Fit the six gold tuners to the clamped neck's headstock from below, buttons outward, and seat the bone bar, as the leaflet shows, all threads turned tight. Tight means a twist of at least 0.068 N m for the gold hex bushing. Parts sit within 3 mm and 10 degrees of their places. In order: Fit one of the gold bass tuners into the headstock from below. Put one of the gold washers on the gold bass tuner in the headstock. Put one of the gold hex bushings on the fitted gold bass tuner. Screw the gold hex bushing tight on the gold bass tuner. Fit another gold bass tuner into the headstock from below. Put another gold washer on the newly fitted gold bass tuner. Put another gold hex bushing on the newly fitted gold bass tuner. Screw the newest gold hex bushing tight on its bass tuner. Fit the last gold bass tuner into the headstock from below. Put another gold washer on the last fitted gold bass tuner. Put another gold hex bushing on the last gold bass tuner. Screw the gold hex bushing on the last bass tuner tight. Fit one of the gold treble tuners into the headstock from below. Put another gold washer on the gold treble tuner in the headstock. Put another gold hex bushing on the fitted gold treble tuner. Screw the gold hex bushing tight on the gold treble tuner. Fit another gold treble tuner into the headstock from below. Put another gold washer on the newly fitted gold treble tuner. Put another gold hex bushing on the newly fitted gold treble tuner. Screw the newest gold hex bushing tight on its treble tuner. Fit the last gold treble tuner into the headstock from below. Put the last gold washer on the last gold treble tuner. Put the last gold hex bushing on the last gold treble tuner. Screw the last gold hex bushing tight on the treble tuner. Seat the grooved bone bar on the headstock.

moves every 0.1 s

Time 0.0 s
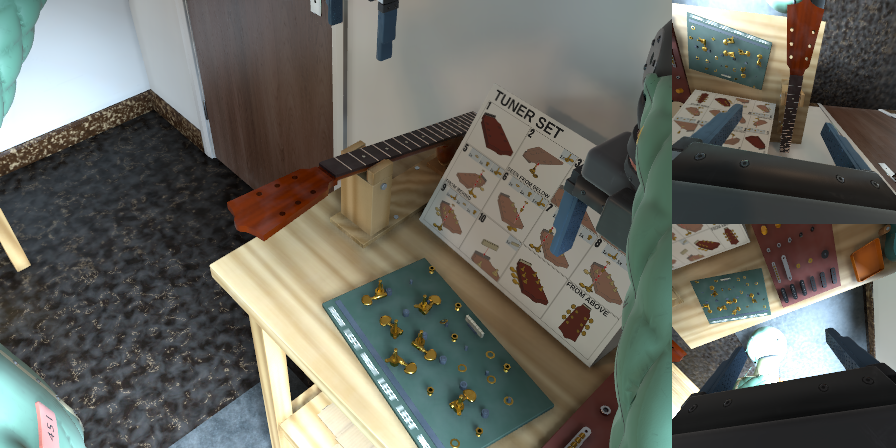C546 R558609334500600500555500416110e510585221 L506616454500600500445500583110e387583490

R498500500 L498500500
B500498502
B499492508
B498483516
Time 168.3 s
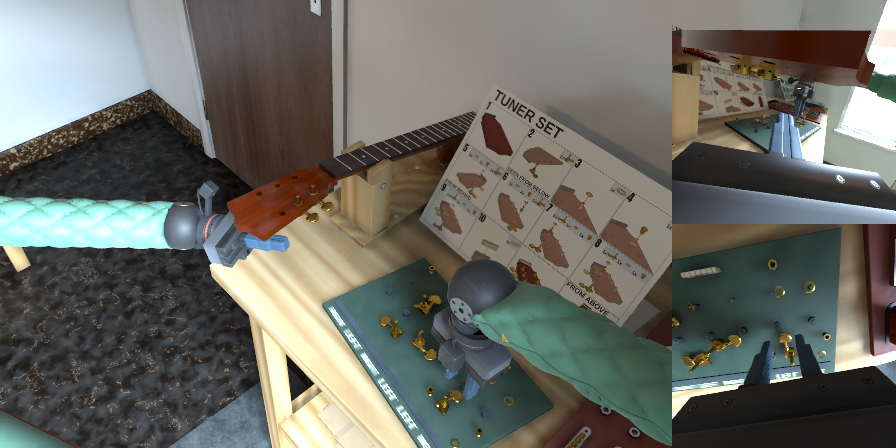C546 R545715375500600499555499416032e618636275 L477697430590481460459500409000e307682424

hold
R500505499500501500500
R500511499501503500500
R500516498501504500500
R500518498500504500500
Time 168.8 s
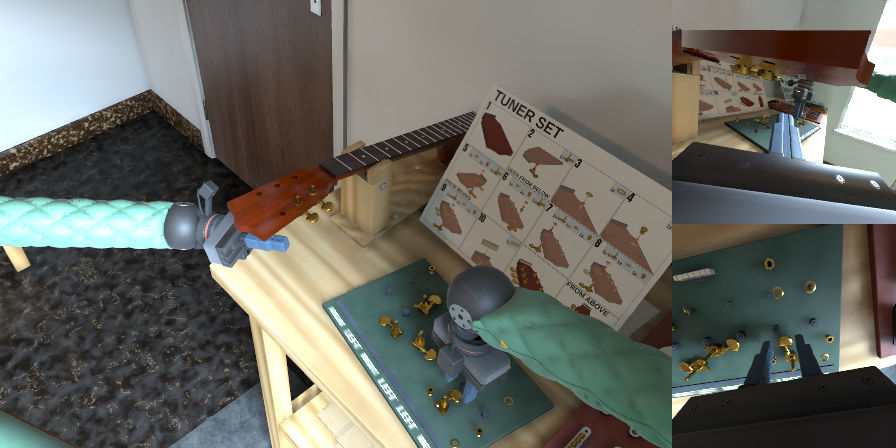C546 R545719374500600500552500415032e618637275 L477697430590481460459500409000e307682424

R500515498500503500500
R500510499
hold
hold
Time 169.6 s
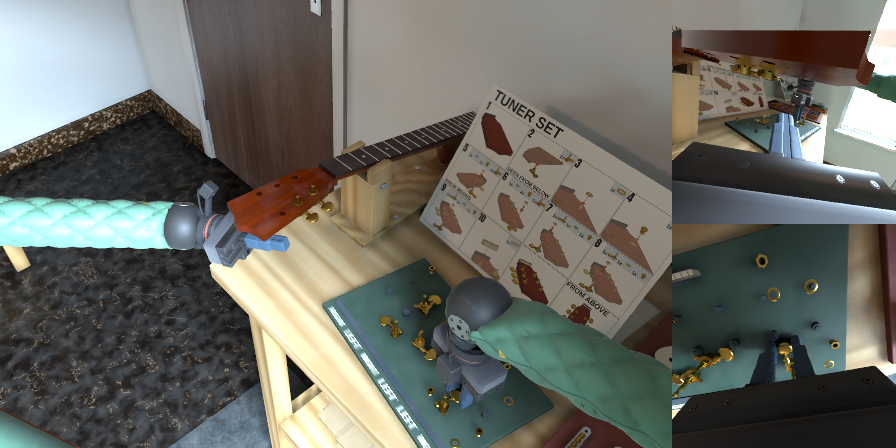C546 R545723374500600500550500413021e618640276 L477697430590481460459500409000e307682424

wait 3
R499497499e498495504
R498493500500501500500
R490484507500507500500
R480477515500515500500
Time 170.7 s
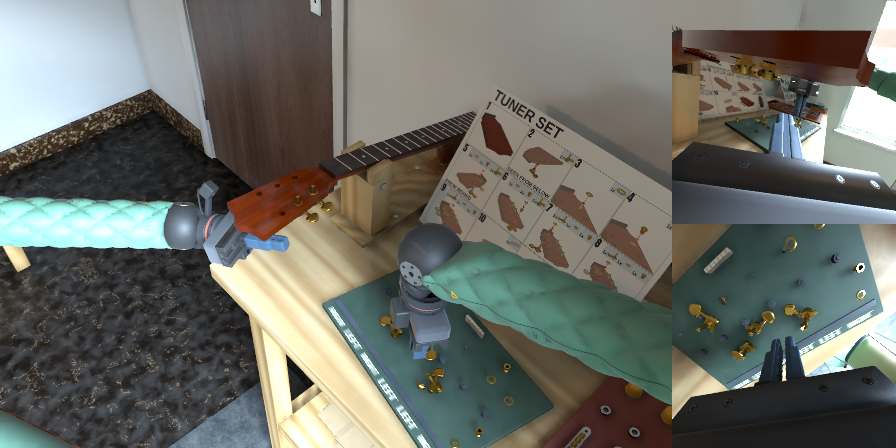C546 R527710388500600499509499400000e610627298 L477697431590481460459500409000e308682424

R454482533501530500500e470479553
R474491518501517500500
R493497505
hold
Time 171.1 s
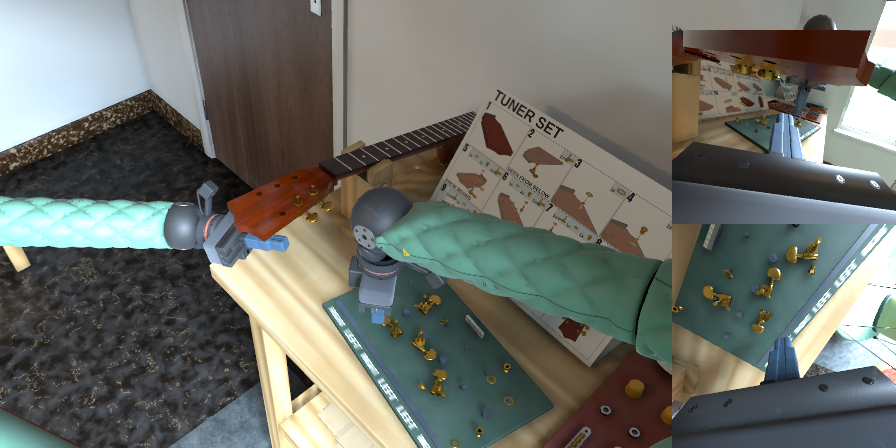C546 R514705398501600499481500402000e602621312 L477697431590481460459500409000e308682424

hold
hold
R505502497500493500531
R512503493500484500500
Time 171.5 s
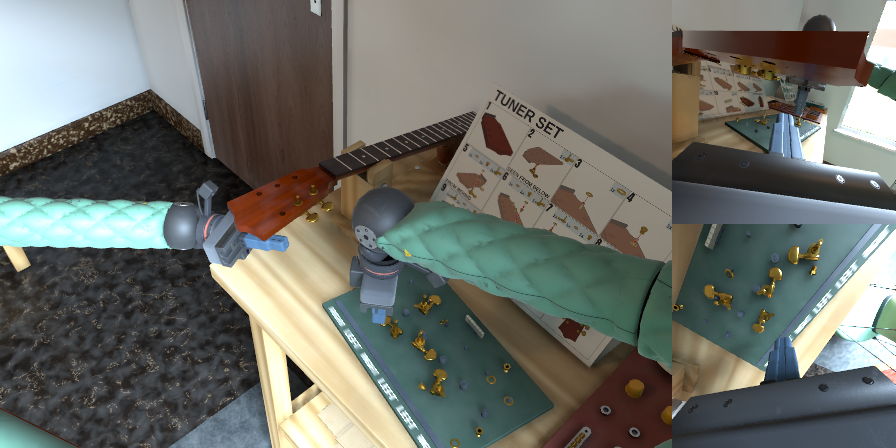C546 R515705398501600500485500401004e602622311 L477697431590481460459500409000e307682424

R522506487500471500500 L501500498
R530508483500459500500e518518473
R534511481500452501500e519518468
R535512481500450501500
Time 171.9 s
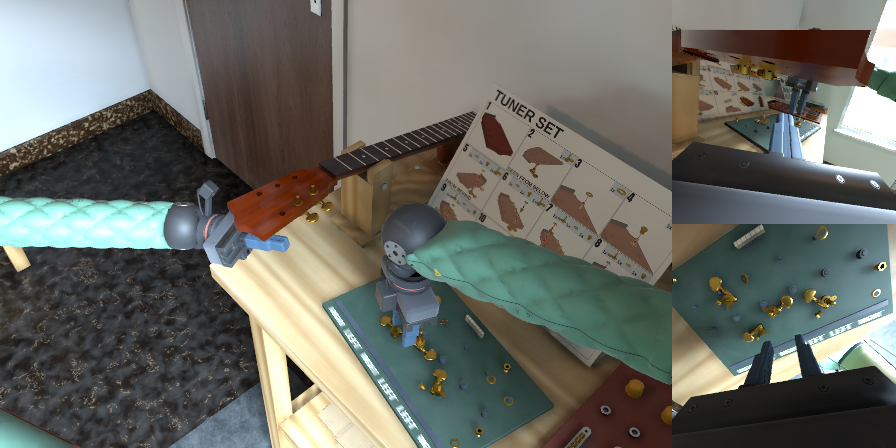C546 R526708392500600500537500407031e609628300 L477697430590481460459500409000e307682424

R533514481500451500500
R531515483500453500500e514520472
R523515487500462500500e509513480
R513512492500475500500
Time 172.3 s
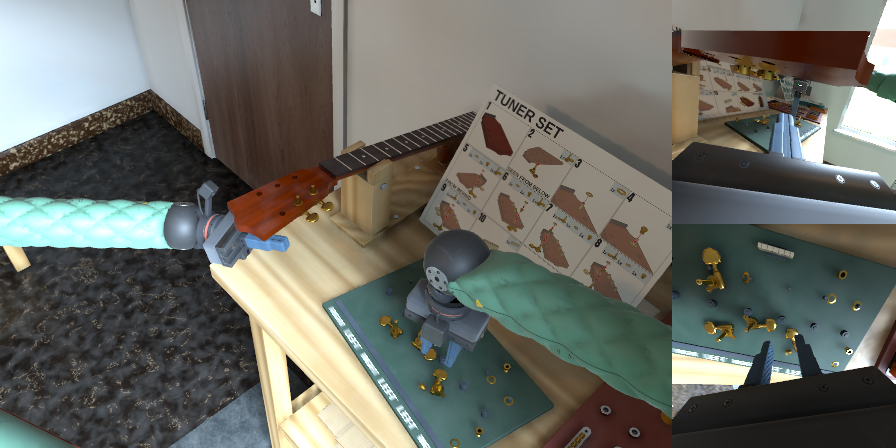C546 R538713385499600500585501448031e615635288 L477697430590481460459500409000e307682424

R505508496500487499500
hold
hold
hold
hold
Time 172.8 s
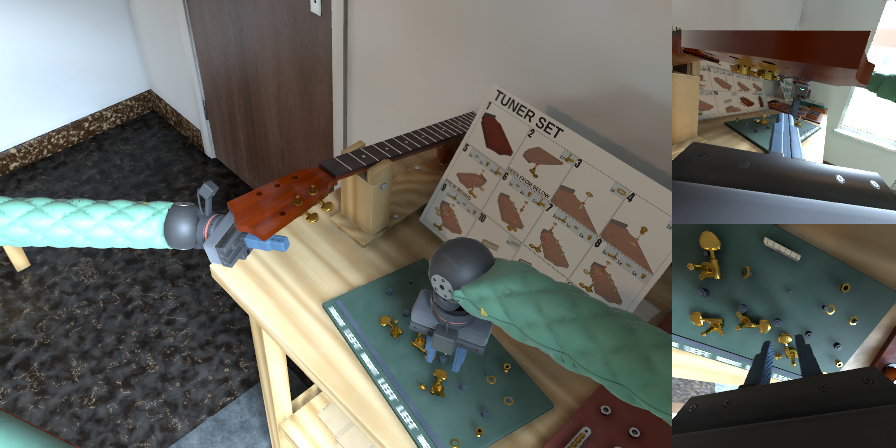C546 R540715384500600500591500458031e616637287 L477697430590481460459500409000e307682424

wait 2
R500505499
R500511499
R500516498
R500518498
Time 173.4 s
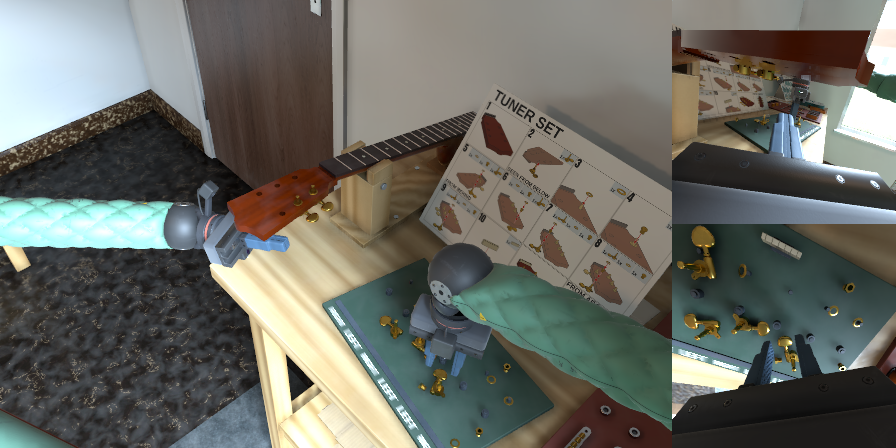C546 R540719384500600500591500458031e616638287 L477697430590481460459500409000e307682424

R500515498
R500509499
R500504499
hold
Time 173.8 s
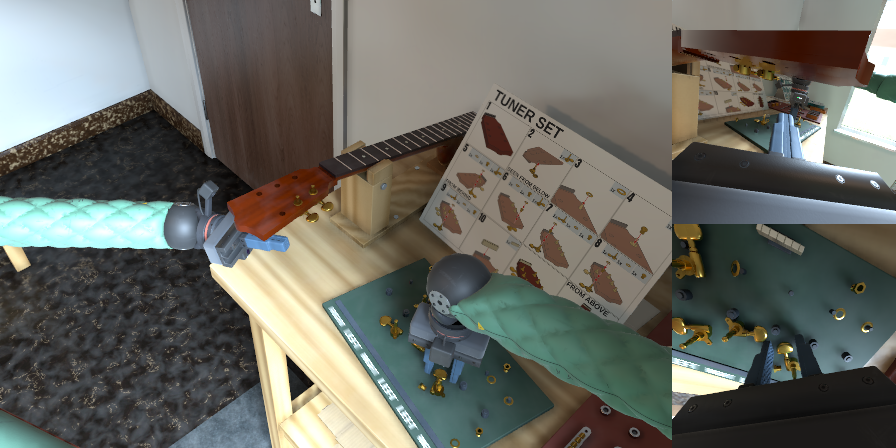C546 R540723384500600500591500458031e616641288 L477697430590481460459500409000e307682424

hold
hold
R500500499500500500469
hold
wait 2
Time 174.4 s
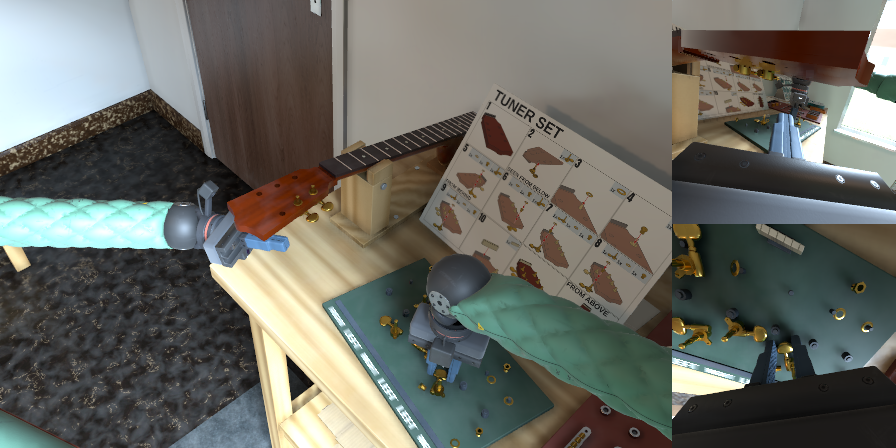C546 R540723384500600500591500457022e616641288 L477697430590481460459500409000e307682424

hold
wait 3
R500498499 L500502500500500501500
R499493500500501500500 L500503500501500502500
R492484504500510500500 L499503500
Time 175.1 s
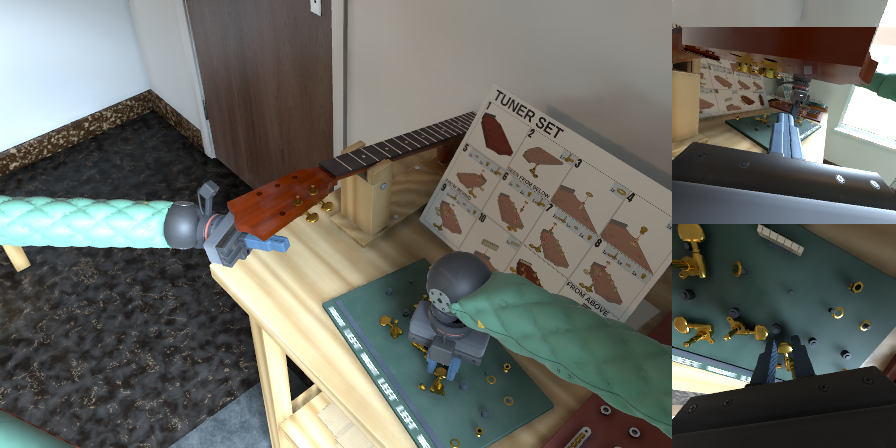C546 R540722384500600500590500457021e616640288 L477697431590482460459500409000e307681424

R482477510500521500500e492485519
R469474519500534500500e484477535
R459476527500543500500e478475547 L500500499
R453478530500548500500e474476552
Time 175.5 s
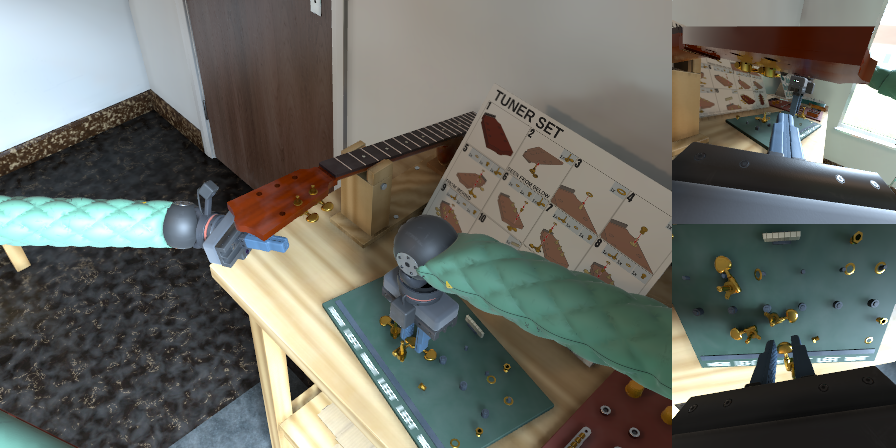C546 R526711394500600499556499417021e610632300 L477698431590483460459500409000e307681424

R451478530501550500500e470476552
R453479530501550500500e467475549
R453479530501550500500e465476547
R453480531500550501500e462477546
